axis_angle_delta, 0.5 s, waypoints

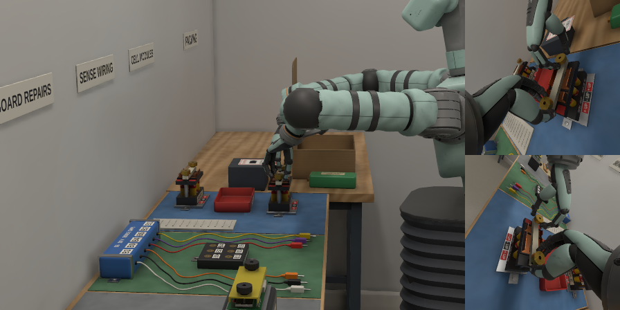R 545 -14 106, -1 -2 -100, 25 97 -2, 26, tips 13 21 104, 20 59 105, 6 60 105. L 515 89 106, -1 0 -100, -94 34 1, 25, tips 14 -21 104, 20 -60 104, 4 -59 104. Base. Camera -158 1972 588, 39 -90 -21, -92 -39 -2

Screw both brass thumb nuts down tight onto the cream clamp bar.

right position: 0.1 0.1 0.0; rotation: 0.02 0.00 1.00 51.3; gripper: 1.7; thumb: -0.1 0.7 0.0; index: -0.1 -0.6 0.0; middle: 0.0 -0.5 0.0
left position: 0.2 -0.1 0.1; rotation: 0.00 -0.01 1.00 51.1; gripper: 1.9; thumb: -0.1 -0.3 0.0; index: 0.0 0.4 0.1; middle: 0.1 0.4 0.1
base: 0.0 0.0 0.0
